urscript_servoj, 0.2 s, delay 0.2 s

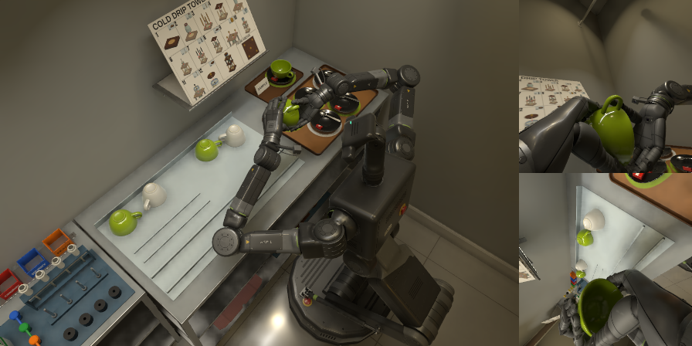R joints 130 65 -95 124 -56 34 -27, 458 -63 294, 23 95 22, 25 16 -95, 96, tips 15 -17 121, 21 110 123, 4 99 125, -12 97 122, -28 100 105. L joints 84 37 -52 125 47 -30 60, 461 -57 301, 21 -87 -45, -49 30 -81, 94, tips 14 11 123, 21 -100 126, 4 -95 126, -12 -96 121, -27 -96 106. Torso joints 153. Base. Camera -79 754 1284, 37 -45 -81, -77 -64 0
servoj([2.2675, 1.1276, -1.6653, 2.1684, -0.9749, 0.5935, -0.4682]) # right
rq_move(0) # right
set_thumb([0.015, -0.017, 0.121]) # right
set_index([0.021, 0.110, 0.123]) # right
set_middle([0.004, 0.099, 0.125]) # right
set_ring([-0.012, 0.097, 0.122]) # right
set_little([-0.028, 0.100, 0.105]) # right
servoj([1.4616, 0.6465, -0.9065, 2.1781, 0.8179, -0.5249, 1.0552]) # left
rq_move(7) # left
set_thumb([0.014, 0.011, 0.123]) # left
set_index([0.021, -0.100, 0.126]) # left
set_middle([0.004, -0.095, 0.126]) # left
set_ring([-0.012, -0.096, 0.121]) # left
set_little([-0.027, -0.096, 0.106]) # left
set_torso([0.153])
set_base([0.000, 0.000, 0.0000])

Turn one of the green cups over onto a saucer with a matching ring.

servoj([2.2680, 1.1259, -1.6638, 2.1670, -0.9730, 0.5929, -0.4683]) # right
rq_move(25) # right
set_thumb([0.016, 0.018, 0.127]) # right
set_index([0.020, 0.090, 0.128]) # right
set_middle([0.004, 0.088, 0.126]) # right
set_ring([-0.012, 0.098, 0.122]) # right
set_little([-0.028, 0.098, 0.106]) # right
servoj([1.4594, 0.6444, -0.9091, 2.1756, 0.8164, -0.5232, 1.0534]) # left
rq_move(39) # left
set_thumb([0.014, 0.003, 0.125]) # left
set_index([0.021, -0.095, 0.127]) # left
set_middle([0.004, -0.092, 0.126]) # left
set_little([-0.028, -0.096, 0.106]) # left
